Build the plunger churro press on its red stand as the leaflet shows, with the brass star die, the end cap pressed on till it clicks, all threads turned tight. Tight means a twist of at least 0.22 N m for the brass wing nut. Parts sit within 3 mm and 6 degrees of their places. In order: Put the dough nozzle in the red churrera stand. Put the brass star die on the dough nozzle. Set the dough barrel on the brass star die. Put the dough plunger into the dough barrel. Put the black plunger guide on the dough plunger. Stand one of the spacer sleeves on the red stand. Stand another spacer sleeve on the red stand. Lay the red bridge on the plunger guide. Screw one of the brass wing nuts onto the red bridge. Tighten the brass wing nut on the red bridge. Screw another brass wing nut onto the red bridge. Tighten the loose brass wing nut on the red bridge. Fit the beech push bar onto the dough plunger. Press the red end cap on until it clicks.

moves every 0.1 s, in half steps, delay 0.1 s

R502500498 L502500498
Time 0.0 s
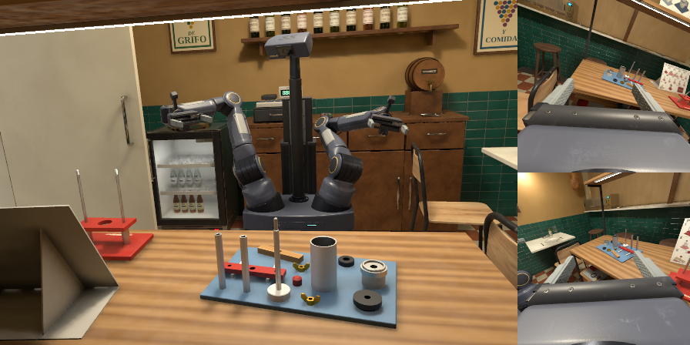C514 R442537603560507420420503440110e466529700 L616552599482507402404479516110e578565716

R502498498 L502498498
R500490498e500490500 L500490498e500490500
R500478498e500478500 L500480498e498480500
R502470498e500468500 L502472498e500470500
R502462498e500462500 L502464498e500462500
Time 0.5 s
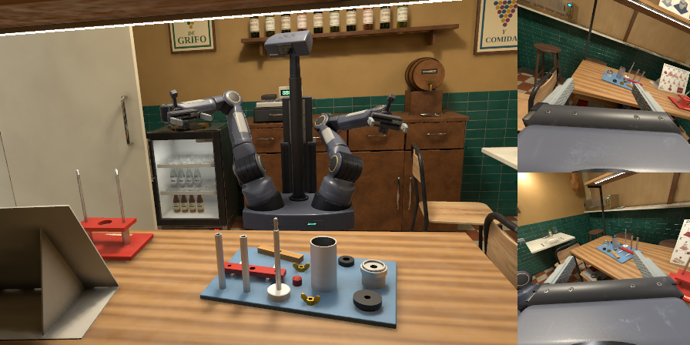C514 R441534603560507420420503440110e466525700 L616548599482507402404479516110e578561716

R502454498e500458500 L500454498e500456498
R500448498e500456500 L500448498e498452498
R500452498e500458500 L502452498e500456498
R502456498e500460500 L502456500e500458500
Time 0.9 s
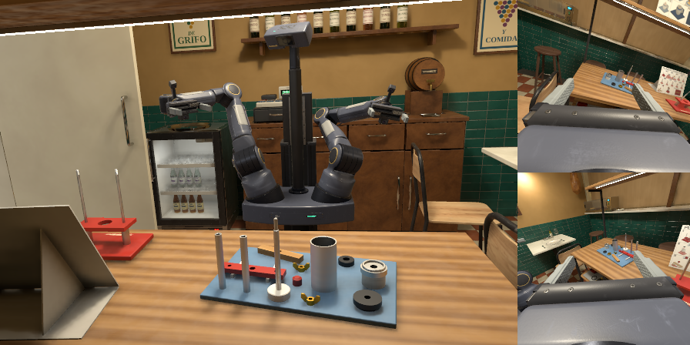C514 R441523603560507420420503440110e466516700 L616538599483507402404479516110e578551715

R502458498e500458500 L500458500e500460500
R500458498e500456500 L500458498e500458500
R500458498e500458500 L500458498e500458500
R502460498e500460500 L502460498e500460500
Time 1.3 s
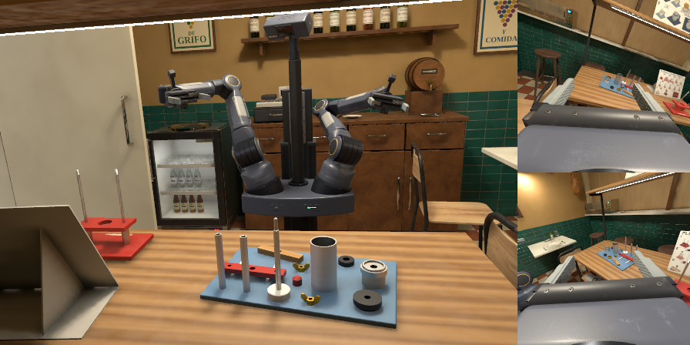C514 R441514603560507420420503440110e466507700 L616529599482507402404479516110e578542715

R502456498e500458500 L502458498e500458500
R502460498e500458500 L502460498e502460500
R500456498e500458500 L500458498e500458500
R500460498e500458500 L500460498e500460500
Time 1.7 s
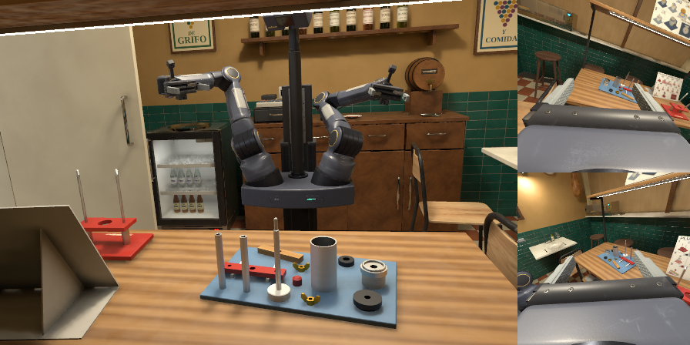C514 R442505603560507420420503440110e466498700 L616520599482507402404479516110e578533715

R502458498e500458500 L502458498e500458500
R502458498e500460500 L502458498e500458500
R502460498e500460500 L502462498e500460500
R500460498e500460500 L500462498e500460500
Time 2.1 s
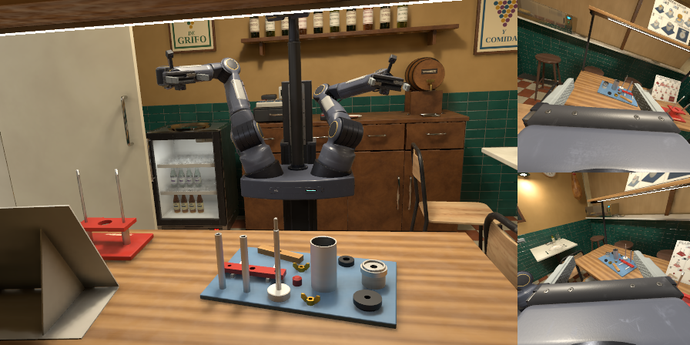C514 R442496603560507420420503440110e466489700 L616511599482507402404479516110e578524715

R500460498e500458500 L500460498e500460500
R502460498e500458500 L502458498e500458500
R502460498e500460500 L502460498e500460500
R502458498e500460500 L502460498e500460500
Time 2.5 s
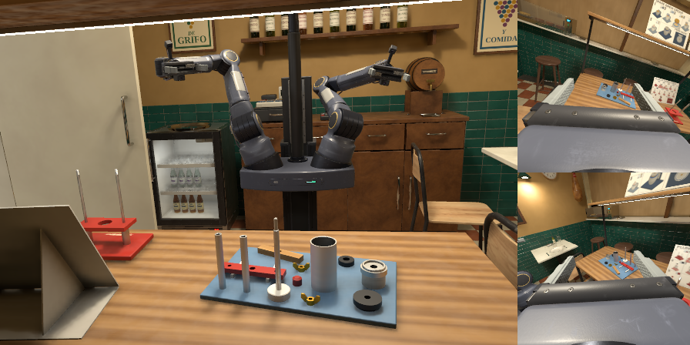C514 R442488603560507420420503440110e466480700 L616502599482507402404479516110e578515715

R502460498e500460500 L500462498e500462500
R502466498e500460500 L500466498e500464502
R500474498e498462500 L502474498e502468504
R500484498e498476500 L502484498e502480502
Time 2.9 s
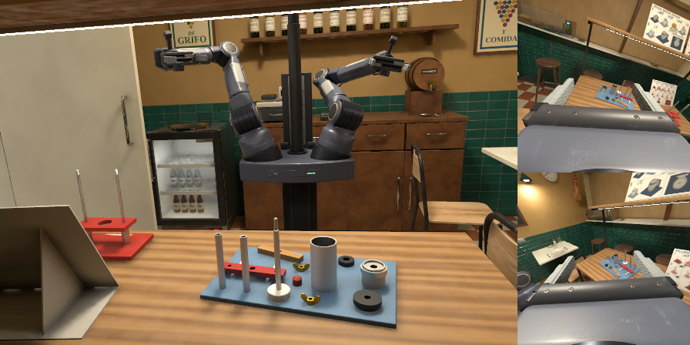C514 R442480603560507420420503440110e466472700 L616494599482507402404479516110e578507715

hold
hold
hold
hold
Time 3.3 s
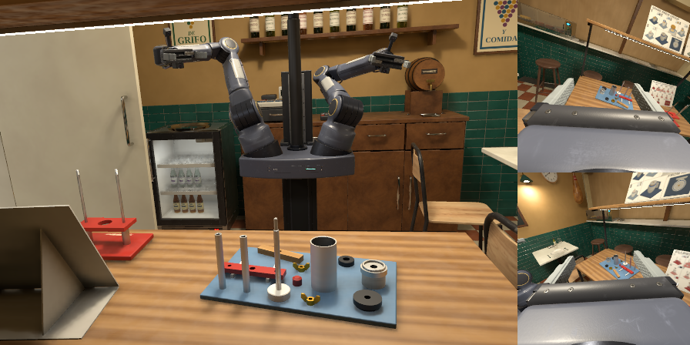C514 R441479603560507420420503440110e466471700 L616493599482507402404479516110e578506716

R502498498
hold
L501500492502500500500
L503498484504498500500
L504496476504496498500
L506496467506494496500
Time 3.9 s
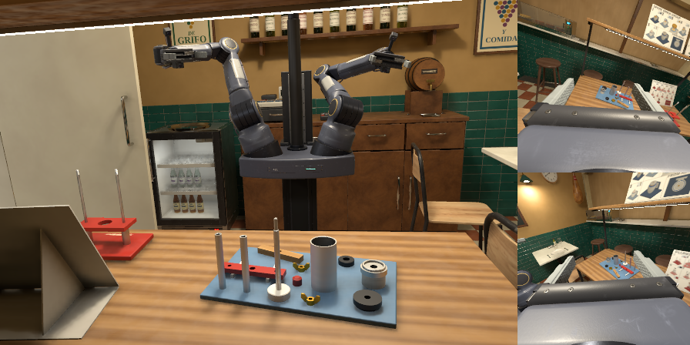C514 R442478603560507420420503440110e466471700 L616493597483509402403479514110e579503714

L509498459510490495500
L514502451513486493500e491438467
L518508442515482493500e487430457
L523514434515478491500e488424449
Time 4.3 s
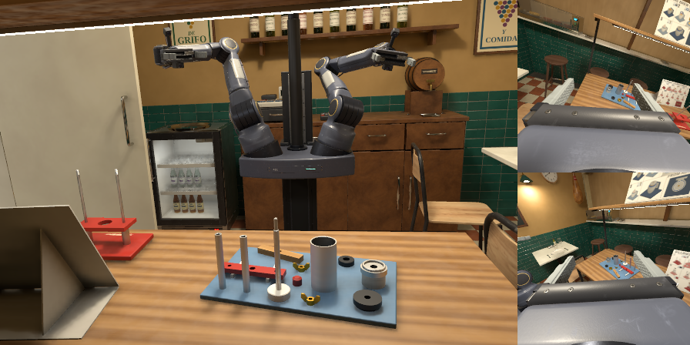C514 R442478604560507420420503440110e466471700 L618493588492517402402483505110e578491707

L527522432517478491500e491424440
L529530430519478492500e497422430
L532538425519476492500e502424422
L534550423519476492500e507424411
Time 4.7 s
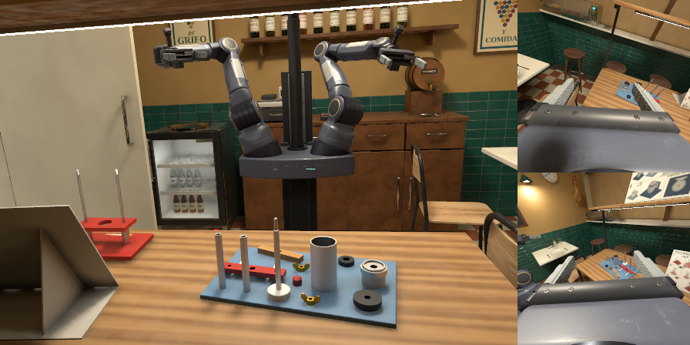C514 R441478603560507420420503440110e466471700 L624498573510530405401489487110e577474693

L535562427519478492500e515430405
L537572431520478494500e524436400
L537580439520478496500e534446397
L538588447518478499500e544454394
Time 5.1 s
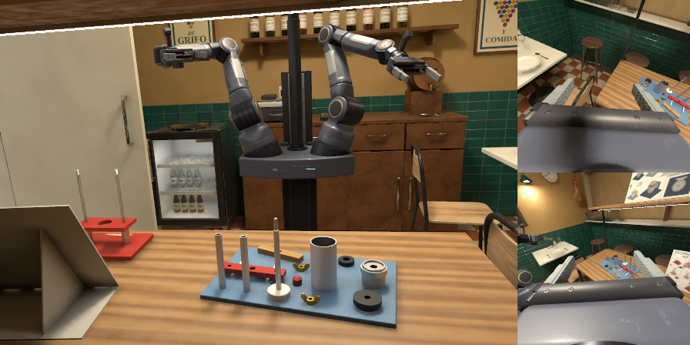C514 R441479603560507420420503440110e466471700 L631512558527543414405497469110e582460671

L535590457516478501500e552466400
L534598467518478503500e561476401
L530596476516480503500e565486407
L527592486512480505500e570498416
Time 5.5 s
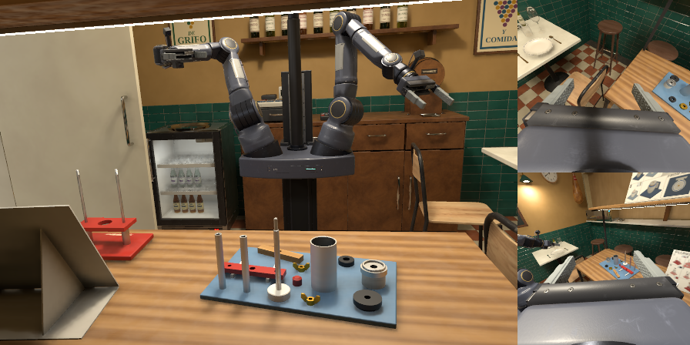C514 R442478603560507420420503440110e466471700 L638532549539554426411501455110e595454650

L523592492513480507500e574506422
L518584501511480507500e571514434
L515578507509480507500
L511568511509482507500
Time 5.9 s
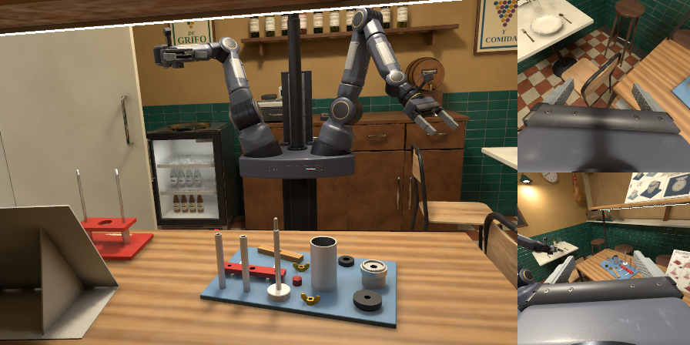C514 R442478603560507420420503440110e466471700 L643552548546562437419502442110e611457635

L509560513509484507500
L507552513507484508500e558528471
L505544514504486506500e555528482
L507534515502488506500e543524489
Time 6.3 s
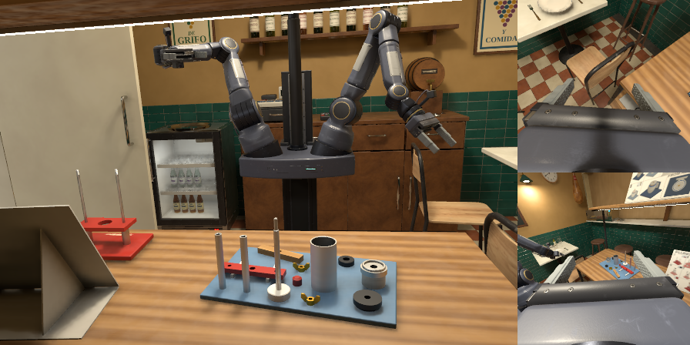C514 R442478603560507420420503440110e466471700 L645564551550568447426501432110e623463628

L503526512502490504500e533520489
L501518508502494504500e525514492
L500512506502496502500e516510497
hold
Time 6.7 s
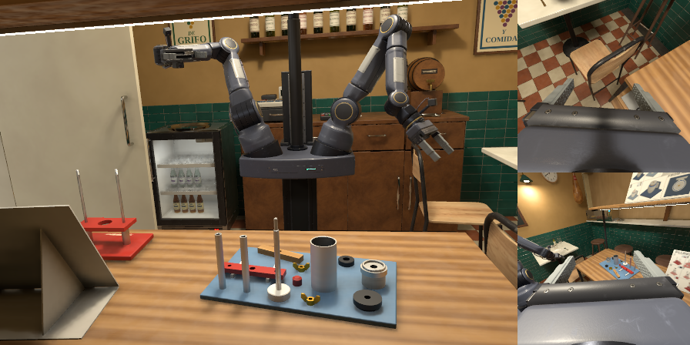C514 R442478603560507420420503440110e466470700 L645569553551571451431500428110e629466627

hold
hold
hold
B501499499
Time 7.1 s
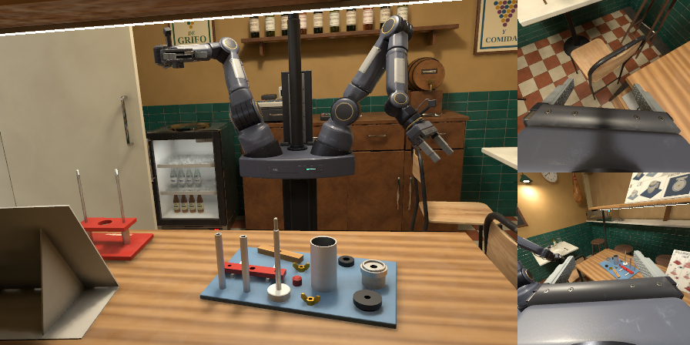C514 R442478603560507420420503440110e466471700 L646570553552571451431500427110e629466627

B505495495
B511487488
B519479480
B526471472
